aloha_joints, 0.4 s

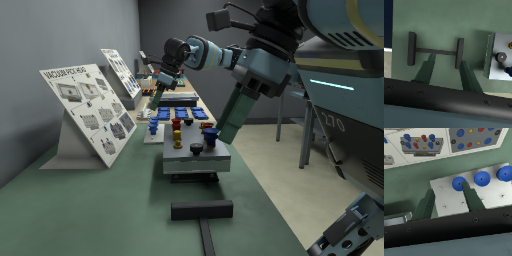R joints 128 58 -91 99 -100 78 41, 603 -344 127, 41 0 -91, 0 -100 0, 52. L joints 144 55 -91 129 -89 87 68, 458 211 196, 42 -5 -91, -11 -99 1, 46. Torso joints 377. Base. Camera 541 596 309, -8 -96 -28, -100 8 0
[2.516, 0.962, -1.580, 2.244, -1.561, 1.516, 1.188, 0.42, 2.242, 1.020, -1.581, 1.722, -1.740, 1.360, 0.723, 0.47, 0.377, 0.000, 0.000, 0.000]

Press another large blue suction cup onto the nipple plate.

[2.517, 0.963, -1.580, 2.244, -1.561, 1.516, 1.188, 0.42, 2.156, 1.040, -1.602, 1.676, -1.808, 1.269, 0.714, 0.47, 0.377, 0.000, 0.000, 0.000]
